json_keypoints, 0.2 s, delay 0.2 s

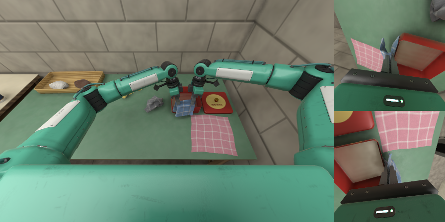R 567 -154 140, -19 9 -98, -98 0 19, 4. L 565 -69 139, -19 -29 -94, 98 0 -20, 3. Base. Head 0 54. Camera 129 -1 660, 58 0 -82, 0 -100 0
{"right": {"points": [589.8, -164.4, 257.4, 579.2, -153.9, 137.7, 555.2, -154.0, 142.3]}, "left": {"points": [588.1, -34.7, 252.0, 576.2, -69.5, 137.2, 553.9, -69.4, 141.7]}, "base": [0.0, 0.0, 0.000], "head": [0.002, 0.948]}

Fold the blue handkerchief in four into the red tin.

{"right": {"points": [624.2, -173.6, 237.4, 612.9, -162.9, 117.8, 587.8, -163.0, 122.8]}, "left": {"points": [622.5, -43.8, 231.8, 608.2, -78.4, 117.3, 588.6, -78.4, 121.5]}, "base": [0.0, 0.1, 0.000]}
